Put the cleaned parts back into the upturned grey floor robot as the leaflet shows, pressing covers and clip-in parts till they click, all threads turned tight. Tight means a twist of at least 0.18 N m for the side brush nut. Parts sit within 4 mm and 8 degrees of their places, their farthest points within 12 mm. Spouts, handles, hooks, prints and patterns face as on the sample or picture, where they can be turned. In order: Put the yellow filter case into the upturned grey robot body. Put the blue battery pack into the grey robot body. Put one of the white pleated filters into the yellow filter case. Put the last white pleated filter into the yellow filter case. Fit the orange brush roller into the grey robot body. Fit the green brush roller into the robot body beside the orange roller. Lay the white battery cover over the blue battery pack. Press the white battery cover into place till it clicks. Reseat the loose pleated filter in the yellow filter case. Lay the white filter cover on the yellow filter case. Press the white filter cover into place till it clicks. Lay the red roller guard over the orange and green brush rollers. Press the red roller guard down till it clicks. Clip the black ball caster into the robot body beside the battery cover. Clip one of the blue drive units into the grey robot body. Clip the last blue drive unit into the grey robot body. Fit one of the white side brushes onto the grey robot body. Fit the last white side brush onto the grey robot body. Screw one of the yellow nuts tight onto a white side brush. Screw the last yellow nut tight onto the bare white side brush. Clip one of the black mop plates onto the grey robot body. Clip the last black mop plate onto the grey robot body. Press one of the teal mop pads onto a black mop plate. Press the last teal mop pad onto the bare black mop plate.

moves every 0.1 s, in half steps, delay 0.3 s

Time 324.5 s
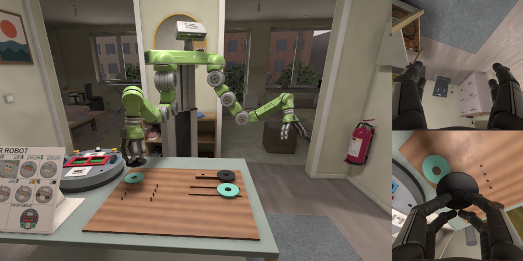C518 R427589431491599488580500439019t518483647i518518647m482507643r482492643e447562503 L656608532511590458597500526126t518574647i518426647m482426647r482574647e584588578

R388504497500494503500
R388504501498494501500
R386504505498494501500
R388506507500492503500
R387506510501492502500e448470504
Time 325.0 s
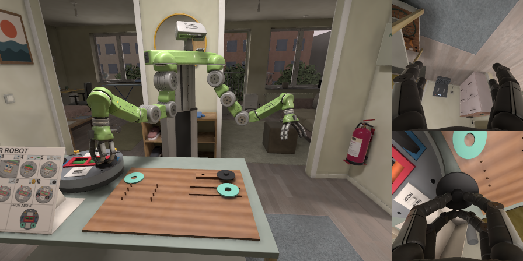C518 R396589430492599487583500445018t518483646i518517646m482506642r482493643e433559497 L656608532511590458597500526126t518574647i518426647m482426647r482574647e584588578

R388506511501494502500
R387504510498494501500
R390508510498492501500
R389510509500492503500
R406526505500494503500
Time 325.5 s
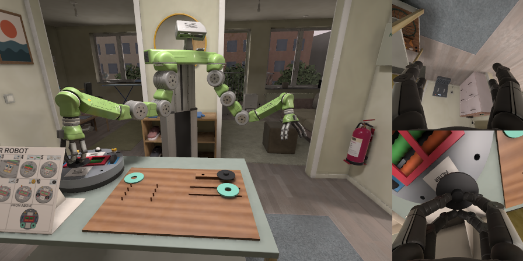C518 R365589433493599487587500451018t518483646i518517646m482506642r482493643e417552494 L656607532511590458597500526126t518574647i518426647m482426647r482574647e584587578

R436550501
R466552498
R486528495
Rt500509497i500486495m500498500r500502499
Rt500506498i500491497m500503501r500497501
